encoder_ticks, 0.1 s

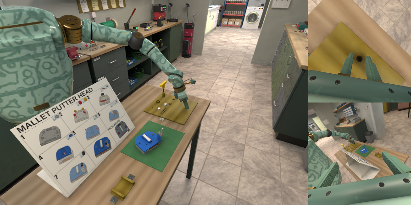R joints 3 59 27 120 -77 92 -64, 347 -283 432, 23 94 -26, 95 -28 -14, 110. L joints 62 69 -103 54 -102 38 35, 410 688 25, 24 29 -93, 76 -65 0, 29. Torso joints 447. Base. Camera 939 -11 622, -64 53 -56, 65 76 -1
2088,2715,2360,3411,1173,3099,1318,110,2758,2832,877,2661,885,2479,2451,29,447,0,0,2048

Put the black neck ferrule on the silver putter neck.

2088,2715,2360,3411,1173,3099,1318,110,2751,2825,879,2650,892,2474,2448,29,447,0,0,2048
